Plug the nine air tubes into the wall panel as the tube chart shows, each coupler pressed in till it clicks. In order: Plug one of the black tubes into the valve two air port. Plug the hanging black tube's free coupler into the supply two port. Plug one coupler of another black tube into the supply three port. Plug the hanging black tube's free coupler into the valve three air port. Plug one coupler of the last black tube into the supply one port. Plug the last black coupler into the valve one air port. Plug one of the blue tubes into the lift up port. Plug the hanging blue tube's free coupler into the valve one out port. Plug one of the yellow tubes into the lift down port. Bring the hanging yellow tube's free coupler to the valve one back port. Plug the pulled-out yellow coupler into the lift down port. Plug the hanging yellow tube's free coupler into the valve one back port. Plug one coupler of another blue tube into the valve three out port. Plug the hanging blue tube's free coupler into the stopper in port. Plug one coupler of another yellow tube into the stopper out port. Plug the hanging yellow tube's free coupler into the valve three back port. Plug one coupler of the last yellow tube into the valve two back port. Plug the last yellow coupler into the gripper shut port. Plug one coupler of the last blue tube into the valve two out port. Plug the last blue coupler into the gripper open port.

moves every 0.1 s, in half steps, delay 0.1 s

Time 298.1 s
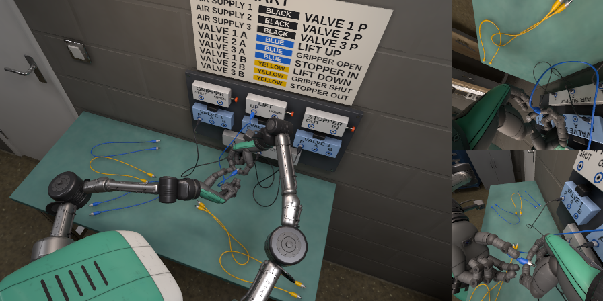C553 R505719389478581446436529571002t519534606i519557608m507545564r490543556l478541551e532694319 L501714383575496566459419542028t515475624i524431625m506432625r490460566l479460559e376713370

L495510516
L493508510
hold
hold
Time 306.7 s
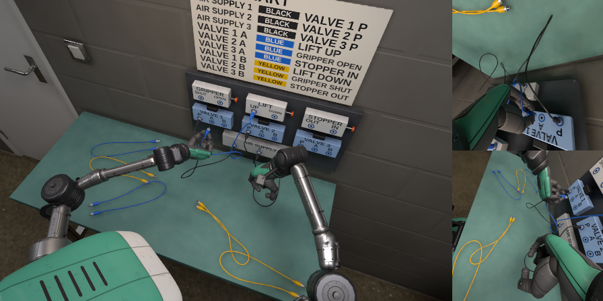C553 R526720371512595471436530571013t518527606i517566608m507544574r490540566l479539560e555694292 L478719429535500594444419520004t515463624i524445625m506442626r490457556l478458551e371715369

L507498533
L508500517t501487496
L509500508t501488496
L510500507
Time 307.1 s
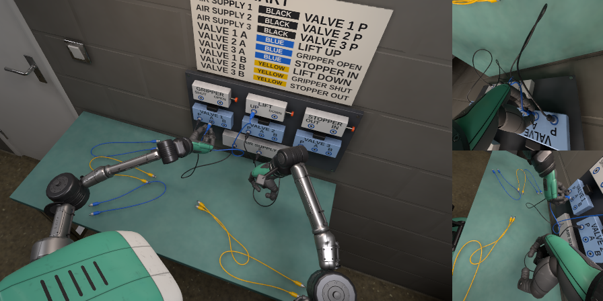C553 R526720371512595471436530571013t518527606i517566608m507544574r490540566l479539560e555694292 L479719435533500594445419520004t516462624i524445626m506442626r490457556l478458551e375714369

L506500509
L502500511t501487496i498506498
Lt501485495i498507497m499508496
Lt501484494i498508497m499509496
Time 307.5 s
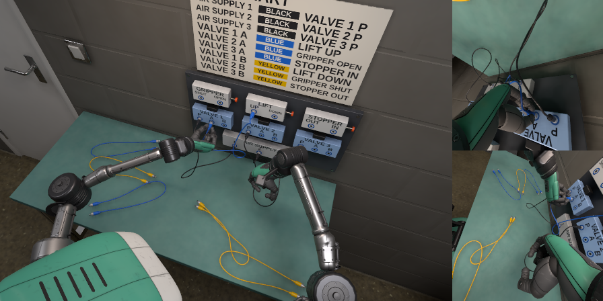C553 R526720370512595471436530571013t518527606i517566608m507544574r490540566l479539560e555694292 L480719436533500594445419520003t516462624i524445626m506442626r490457556l478458551e376714370

Lt501483494
Lm500509496
hold
hold
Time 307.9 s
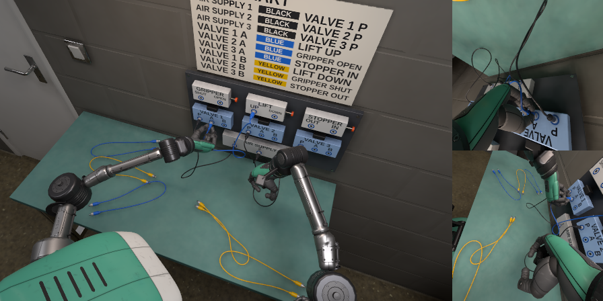C553 R526720370512595471436530571013t518527606i517566608m507544574r490540566l479539560e555694292 L481719436533500594445419520002t516461624i524445625m506442626r490457556l478458551e377714370

L498500503t501486494i498507497m500508496r500500501l500500501
L497498501t500494498i499501499m500503498r500501502l501502502
L497498498t499504500i500495500m500498499r500501505l500501504
L497498493500502500500t499507501i500494500m500496500r500502505l500502505
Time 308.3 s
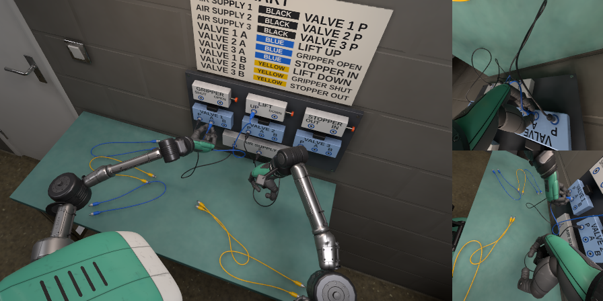C553 R526720371512595471436530571013t518527606i517566608m507544574r490540566l479539560e555694292 L480718436533500594445419520004t516462624i524444625m506441625r490458557l478459552e376714370

L497498491500504500500t499508501i500494500
L495498490t500505500r500500502l500500502
Lt500501500i500497500r500500502l501500502
Li499500500r500500502
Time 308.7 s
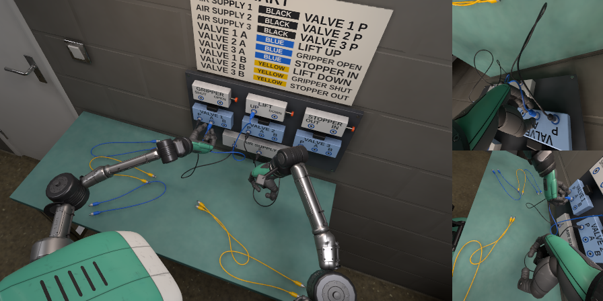C553 R526720371512595471436530571013t518527606i517566608m507544574r490540566l479539560e555694292 L479718435535500594445419521016t515469624i524437625m506438625r490459562l478460557e375714369

Li500501500r500500502
Lr500500502l500500502
hold
Lr500501501
